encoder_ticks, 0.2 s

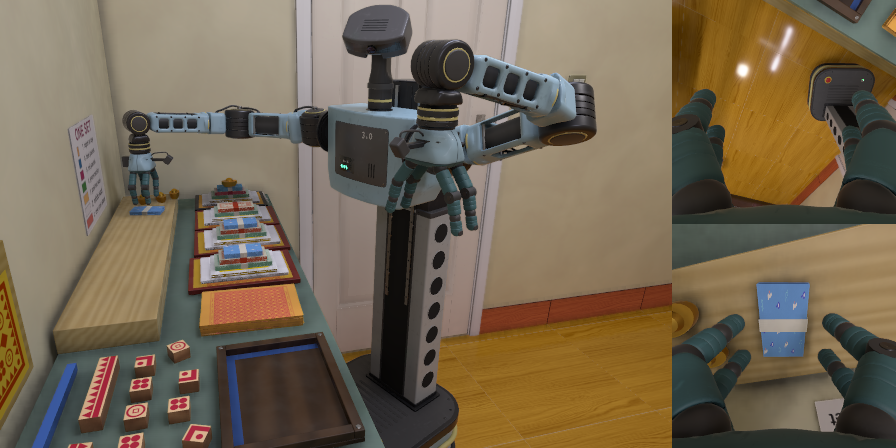R joints 83 71 -77 65 85 -94 -61, 487 -545 52, 0 0 -100, 58 81 0, 66, tips 19 -41 131, 19 41 131, -19 41 131, -19 -41 131. L joints 11 112 9 103 -63 104 -75, 367 434 235, 0 0 -100, 0 -100 0, 112, tips 19 66 131, 19 -66 131, -19 -66 131, -19 66 131. Torso joints 622. Base. Camera 933 881 472, -60 -72 -34, -77 64 1
2990,2853,1171,2788,3020,974,1358,66,19,-41,131,19,41,131,-19,41,131,-19,-41,131,2175,3326,2147,3215,1328,3229,1199,112,19,66,131,19,-66,131,-19,-66,131,-19,66,131,622,0,0,2048

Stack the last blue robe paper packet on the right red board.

2954,2853,1166,2786,3026,1014,1361,66,19,-42,131,19,41,131,-19,41,131,-19,-42,131,2175,3326,2147,3215,1328,3229,1199,112,19,66,131,19,-66,131,-19,-66,131,-19,66,131,622,0,0,2048
